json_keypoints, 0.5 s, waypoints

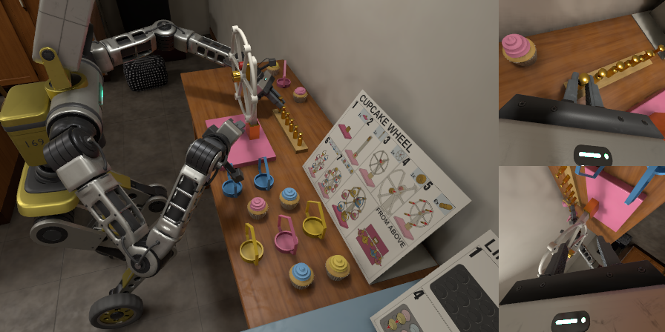R 435 -212 206, 50 77 -41, -65 1 -76, 55. L 695 93 57, 61 -43 -66, -58 -82 0, 14. Base. Camera 274 -897 768, 21 69 -70, 96 -29 0
{"right": {"points": [375.7, -304.1, 255.3, 459.4, -212.7, 234.8, 411.1, -211.7, 177.8]}, "left": {"points": [621.6, 144.7, 136.9, 684.8, 78.7, 57.2, 704.6, 106.8, 57.1]}, "base": [0.0, 0.0, 0.000]}

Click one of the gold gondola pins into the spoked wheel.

{"left": {"points": [603.8, 183.3, 162.2, 672.4, 91.7, 124.8, 687.6, 105.3, 124.8]}}
